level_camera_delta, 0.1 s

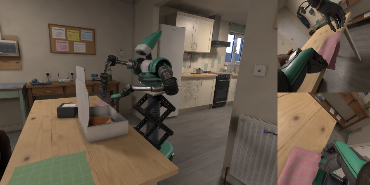R -330 366 1423, 16 96 -22, -42 27 87, 29, tips 15 25 124, 21 69 125, 4 68 125, -13 69 122, -28 71 109. L -199 386 1242, -23 97 6, 95 23 -23, 0, tips 13 -49 123, 22 -50 126, 4 -48 126, -13 -47 122, -28 -49 109. Base. Camera 1205, 1 21 98, 100 -3 0

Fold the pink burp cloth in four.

R499482505500500500499t500500500i501500500m500500500r500500500l500500500 L500500500500500500501t507466480i496523488m502513493l500500500 B500500500
